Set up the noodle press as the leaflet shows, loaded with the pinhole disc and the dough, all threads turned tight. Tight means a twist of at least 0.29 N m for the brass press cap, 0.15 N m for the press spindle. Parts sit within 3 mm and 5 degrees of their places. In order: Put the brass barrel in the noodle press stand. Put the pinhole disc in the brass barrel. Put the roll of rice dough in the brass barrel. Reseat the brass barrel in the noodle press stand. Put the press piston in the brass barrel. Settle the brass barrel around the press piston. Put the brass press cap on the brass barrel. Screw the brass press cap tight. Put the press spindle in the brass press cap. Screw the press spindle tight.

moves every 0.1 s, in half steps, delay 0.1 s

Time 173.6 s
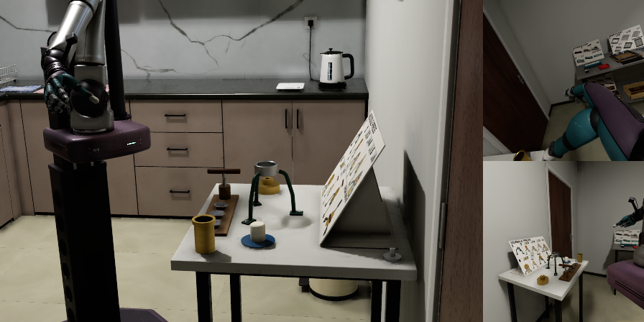C516 R395563629574550455457483411096t515488623i521606624m504606625r487607622l472604602e380494748

hold
Rm500498500
Ri498500500m500481499r500489501l500498501
Ri496500500m500456485r500458494l502476507
Ri495500500m502445462r502437467l506446496
Rm502460457r503451448l507440468
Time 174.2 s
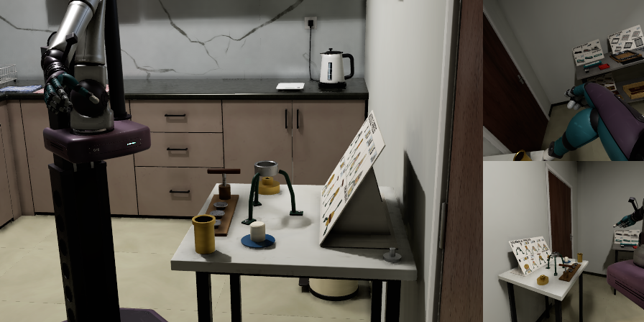C516 R395563629574550455458483411085t515488623i518605624m504571617r487575620l473588608e380494748

Ri498500500m502484470l505463455
R498500499l501490466
Rm500499494l500500486
Rt500501500i500499500m500500496r500500495l500501494
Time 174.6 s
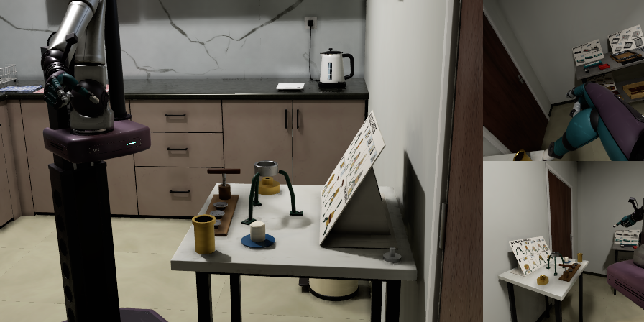C516 R395563629574550455458483411072t515488623i515605624m506544578r490540571l478538564e380494748

R515510494504494505500t500512501i500489501m500500497
R538526483509486514500t500514501i500491501
R558540473515480524500t500507501i500492501
R567546468518476529500t500502500
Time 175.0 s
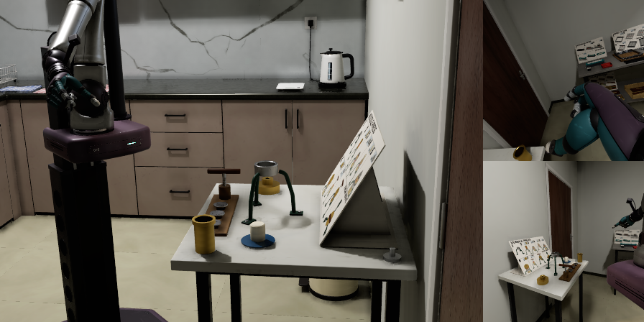C516 R398566628574555460462484409055t515500624i515596625m506544575r490540566l479539560e380494746

R567546468519474532500t500506501i500492501m500500499r500501499l500500499
R566542470517472533500t500501500i499500500r500501500
R562540472516472535500t500507500i500493500m500500499r500500499
R558538473513472535500t500499500i500501500m500500501r500500501l501500500
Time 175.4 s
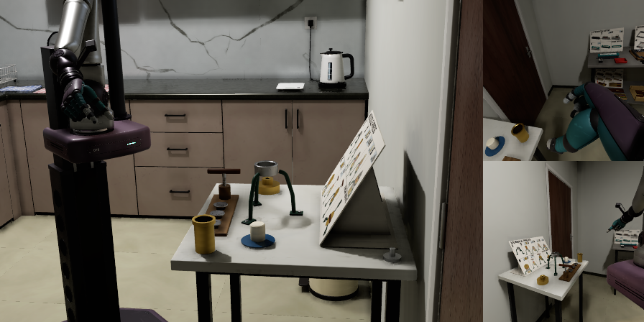C516 R410574623567571479480489403050t515503625i515591626m506544574r490541566l478539559e377492734

R557536475511472536500t500506500i500494500m500500499r500500499
R555534477507474538500t500497500i500503500m500500501r500500501
R555534477505474539500
R554534478503472540500m500500501
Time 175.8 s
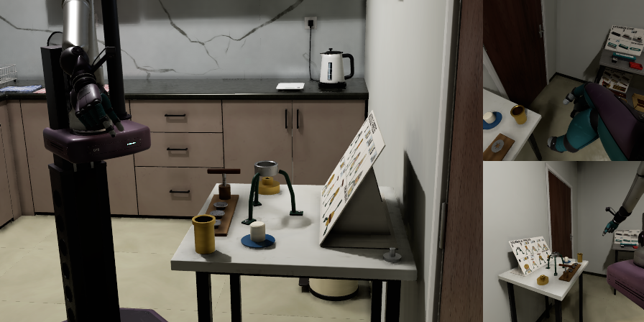C516 R419581619552585494498494400046t515505625i515589626m506544574r490540566l479539559e375491723

R553534480501472538500
R552534481498472539500
R553534483497472538500
R552534481494472538500
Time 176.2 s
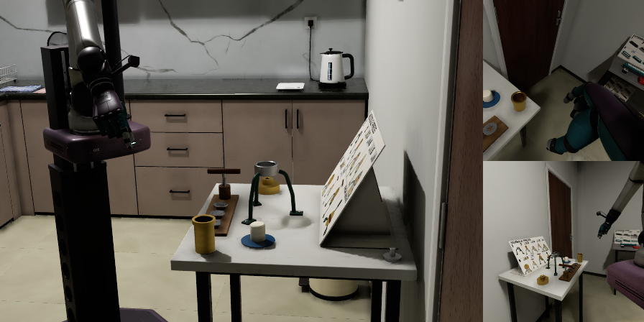C516 R428588616532595502516496401050t515502625i515591626m506544575r490540566l479539559e378492712

R550534483491470536500
R550532483487470533500
R551532486486468532500
R551534486486468532500
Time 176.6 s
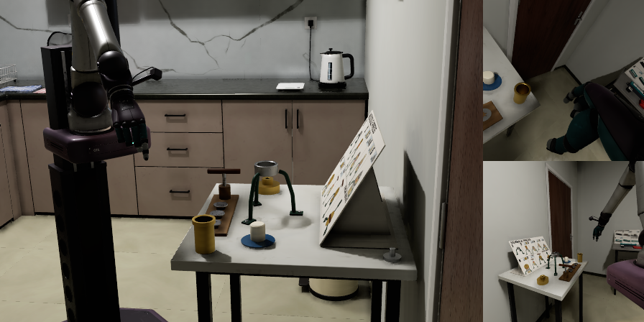C516 R436594612511599500534497406050t515502625i515591626m506544575r490540566l479539559e385494704

R551536486484468531500
R549536485483468530500
R548536486479466527500
R548536486481464526500
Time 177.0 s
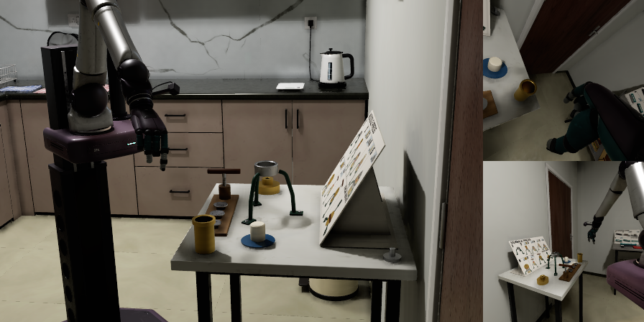C516 R444600609493599492552497414050t515502625i515591626m506544575r490540566l479539559e395498699

R550538487480464523500
R551540486480464523500
R551542486480462520500
R552544484480462520500
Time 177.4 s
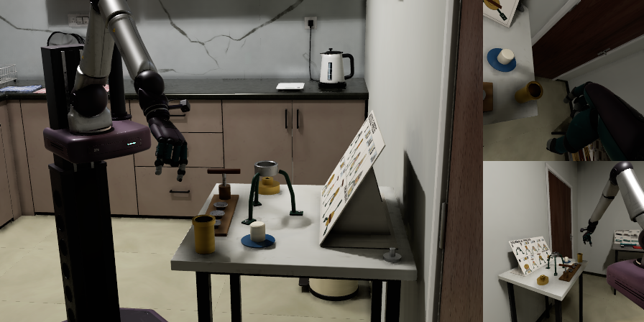C516 R453607606482596478569496428050t515502625i515591626m506544575r490540566l479539559e404502695

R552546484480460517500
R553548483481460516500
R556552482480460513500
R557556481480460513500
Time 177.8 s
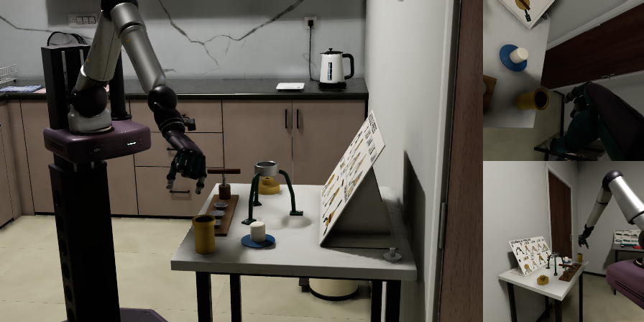C516 R462615602479590463585498447050t515502625i515591626m506544575r490540566l479539559e412507690

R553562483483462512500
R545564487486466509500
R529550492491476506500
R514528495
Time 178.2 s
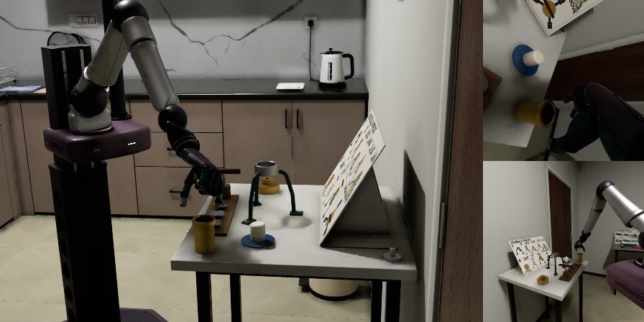C516 R472625599482585450594500466050t515502625i515591626m506544575r490540566l479539559e420515684

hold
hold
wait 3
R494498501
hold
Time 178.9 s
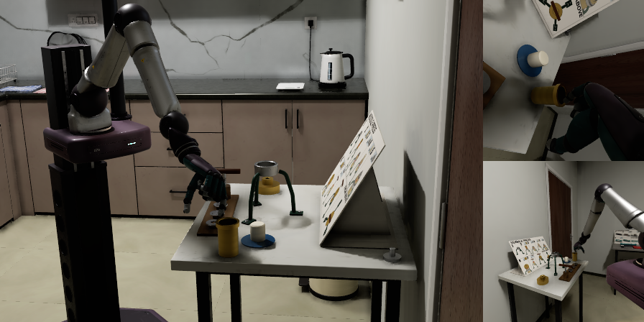C516 R473628598483584448595500469050t515502625i515591626m506544575r490540566l479539559e422518682

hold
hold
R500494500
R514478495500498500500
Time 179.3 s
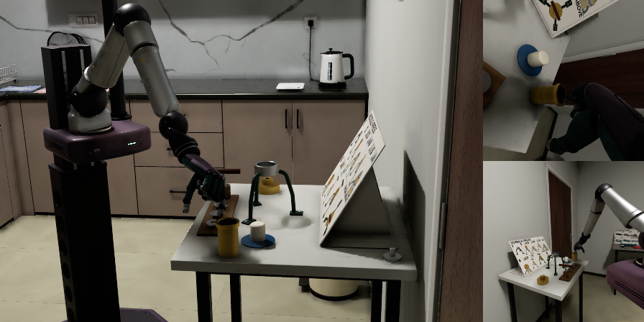C516 R472628598483584448595500469050t515502625i515591626m506544575r490540566l479539559e422518682

R531460489
R552462481500496500500
R565478477500496500500
R563514477500494500500
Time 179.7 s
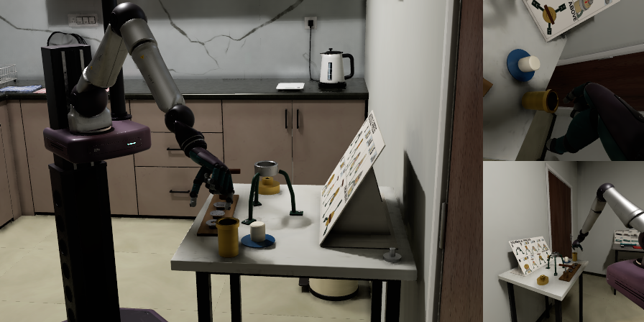C516 R479623596484584448596500471050t515502625i515591626m506544575r490540566l479539559e420517681

R552544481498494499500
R528560489
R514558495
R503538500
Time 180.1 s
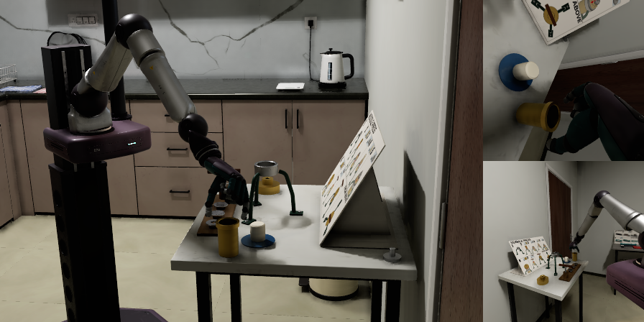C516 R487630593485584448596500473050t515502625i515591626m506544575r490540566l479539559e424525676

R499518502
hold
hold
hold
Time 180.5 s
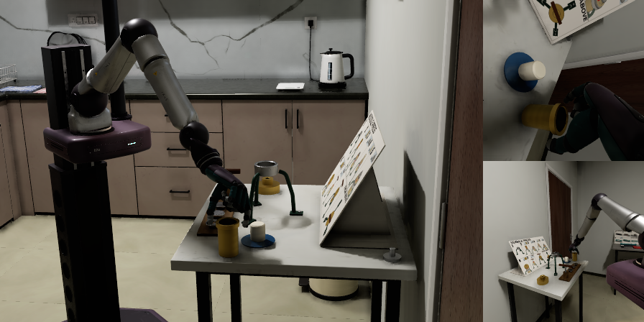C516 R487633593486584447596500474050t515502625i515591626m506544575r490540566l479539559e427528676

Rt500504500i500497500
Rt500510500i500490500
Rt500510500
Rt500509499i500491499
Rt500499500i500500499
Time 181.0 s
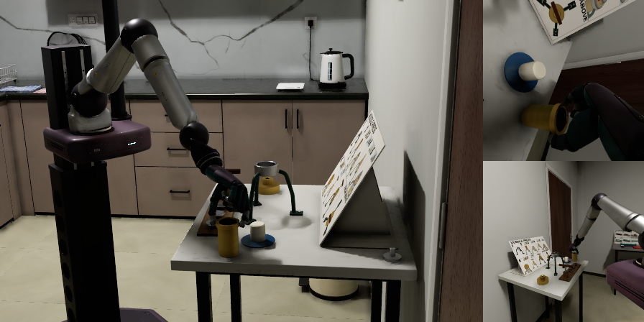C516 R487633593486584447596500474037t515511625i515582626m506544575r490540566l479539559e427528676

Rt500510499i501489499m500500498r500500498l500500499
R497498500t501521497i502478497m500500497r500500497l500500497
Rt502527495i503473495m500500497
Rm500500497r500500497l501500497
Rt502530494i503470493m500500497r500500497
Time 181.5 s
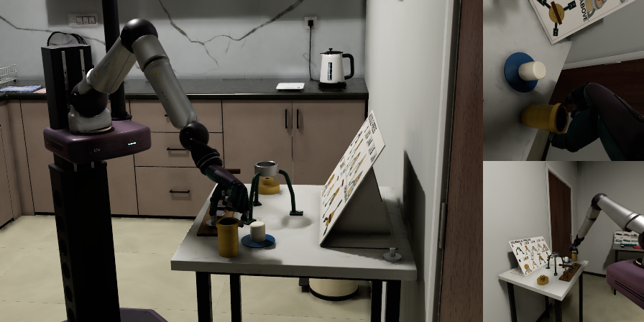C516 R487633593486584447596500474033t515513624i516580625m506544572r490540564l479539557e427528676

Rt501529494i502471493m500500497r500500497l501501498
R497496500t501528494i502472494m500500497r500500497l500500498
R497490500500498500500t501526495i502474495m500500497l500500498
R498466503500496500500t502525495i503475495m500500497r500500497l500500498
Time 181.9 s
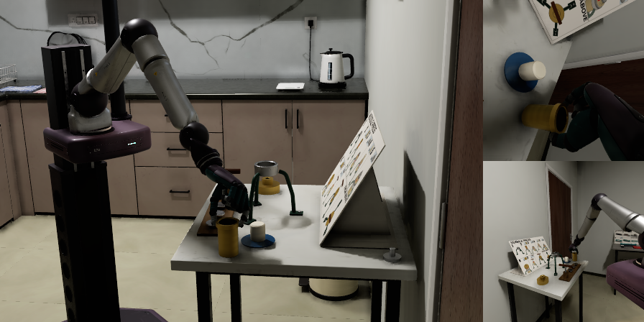C516 R487633593486584447596500474033t515513624i515579625m506544568r491540560l479540554e427528676

R501440508500494500500t501523496i502477496m500500497l500501498
R506408525500490500500t501522496i502478496m500500497r499501498
R512390547500484500500t500521496i501479496m500501498l500501499
R520386570500480500500t501520497l500501499
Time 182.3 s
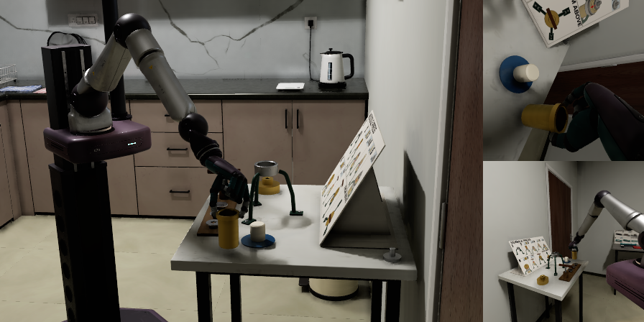C516 R488626594487584447597500477033t516513625i515580625m506544564r490540557l479540552e421523675

R528394589500476500500i502480497m500501499r500501499
R534408601500474500500l500501500
R538420609501472498500
R539428615501472498500t500521496i502479496r500502499
